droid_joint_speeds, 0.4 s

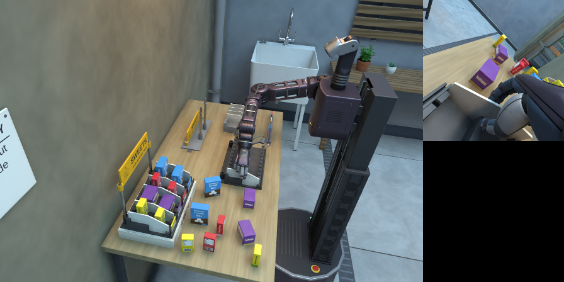R joints 80 -5 -99 83 83 -42 -4, 389 257 65, 2 5 -100, -4 100 5, 25, tips 13 20 104, 20 58 105, 7 58 105, -8 33 52, -18 32 50. Torso joints 676. Base. Camera 354 1283 965, 14 -80 -58, -98 -20 4

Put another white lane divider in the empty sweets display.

[-0.05, 0.01, 0.10, 0.02, -0.06, -0.10, 0.00, 0.71, 0.000, 0.000, 0.000, 0.000, 0.000, 0.000, -0.001, -0.002, 0.000, 0.000, -0.001, 0.005, -0.001, 0.002, 0.000, 0.000, 0.000, 0.000, 0.000]
